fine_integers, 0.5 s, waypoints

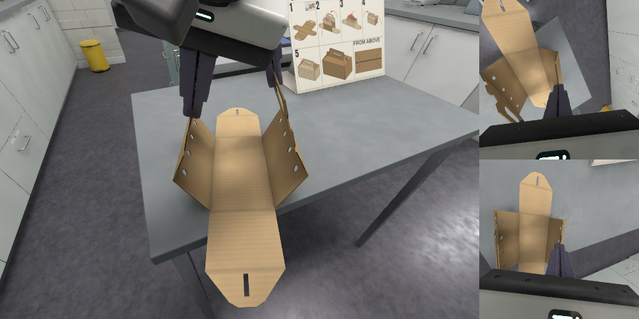R 506 -100 187, -1 -27 -96, -6 -96 27, 1. L 423 35 185, 43 23 -87, 5 96 27, 1. Base. Head -5 44. Camera 151 -7 336, 72 -6 -69, -9 -100 0
50584,-9979,18680,28623,-819,-86,124,42258,3462,18453,1499,26749,3600,114,0,0,0,-895,7673

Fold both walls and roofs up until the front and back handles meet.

50633,-9340,17982,29389,-714,-3,0,42301,2710,17893,1403,26897,2524,38,7,3,1,-920,7661
